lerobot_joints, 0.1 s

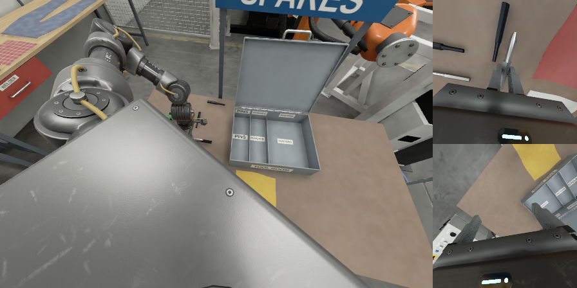R joints 151 36 -128 125 -65 40 171, 408 -276 1317, 0 0 -100, 0 100 0, 110. L joints 75 67 -122 122 -52 -28 -100, 300 413 889, 0 1 -100, -85 -53 0, 15. Torso joints 884. Base. Head 42 62. Camera 98 43 1561, 35 32 -88, 67 -74 0
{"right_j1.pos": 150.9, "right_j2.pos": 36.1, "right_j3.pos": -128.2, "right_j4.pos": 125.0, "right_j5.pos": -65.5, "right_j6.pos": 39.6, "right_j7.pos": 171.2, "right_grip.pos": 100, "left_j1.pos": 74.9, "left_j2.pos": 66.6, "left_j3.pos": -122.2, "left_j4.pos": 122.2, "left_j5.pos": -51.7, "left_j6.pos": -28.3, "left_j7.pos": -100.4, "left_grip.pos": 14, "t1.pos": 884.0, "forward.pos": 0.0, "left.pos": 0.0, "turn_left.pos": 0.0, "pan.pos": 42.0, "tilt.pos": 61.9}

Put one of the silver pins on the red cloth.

{"right_j1.pos": 151.0, "right_j2.pos": 36.2, "right_j3.pos": -128.3, "right_j4.pos": 125.1, "right_j5.pos": -65.5, "right_j6.pos": 39.6, "right_j7.pos": 171.0, "right_grip.pos": 100, "left_j1.pos": 70.8, "left_j2.pos": 62.8, "left_j3.pos": -123.0, "left_j4.pos": 128.2, "left_j5.pos": -51.8, "left_j6.pos": -36.1, "left_j7.pos": -93.4, "left_grip.pos": 9, "t1.pos": 884.0, "forward.pos": 0.0, "left.pos": 0.0, "turn_left.pos": 0.0, "pan.pos": 42.0, "tilt.pos": 61.8}
